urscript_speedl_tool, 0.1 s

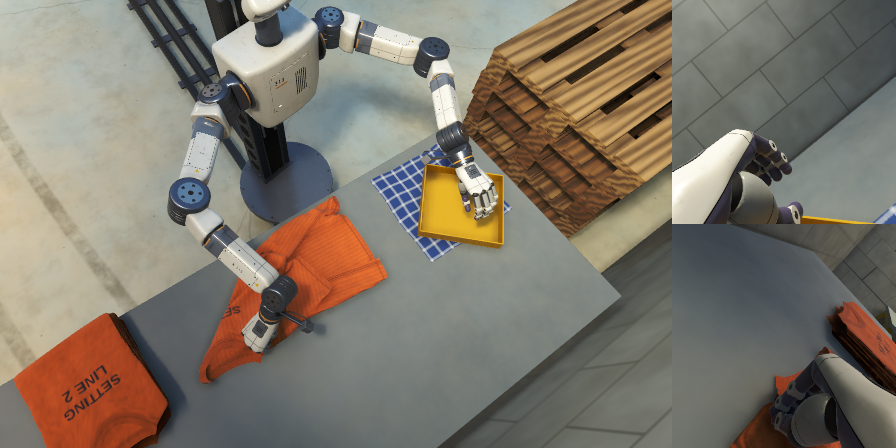R -173 1183 157, 0 100 0, -61 0 -79, 0, tips 14 40 124, 21 46 124, 3 50 126, -13 47 122, -27 49 110. L 414 1055 507, 23 82 -52, -33 57 75, 32, tips 15 -23 124, 21 -71 125, 4 -71 125, -12 -71 122, -28 -73 109. Base. Camera 2006, 2 91 40, 100 -2 0

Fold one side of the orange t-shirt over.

speedl(in_tool([-0.070, 0.016, -0.093, 0.01, 0.04, -0.07]), a=5) # right
rq_move(255) # right
set_thumb([0.000, 0.000, 0.000]) # right
set_index([0.000, 0.000, 0.000]) # right
set_middle([0.000, 0.000, 0.000]) # right
set_ring([0.000, 0.000, 0.000]) # right
set_little([0.000, 0.000, 0.000]) # right
speedl(in_tool([0.000, 0.000, 0.000, 0.00, 0.00, 0.00]), a=5) # left
rq_move(169) # left
set_thumb([0.000, 0.000, 0.000]) # left
set_index([0.000, 0.000, 0.000]) # left
set_middle([0.000, 0.000, 0.000]) # left
set_ring([0.000, 0.000, 0.000]) # left
set_little([0.000, 0.000, 0.000]) # left
set_base([0.000, 0.000, 0.00])
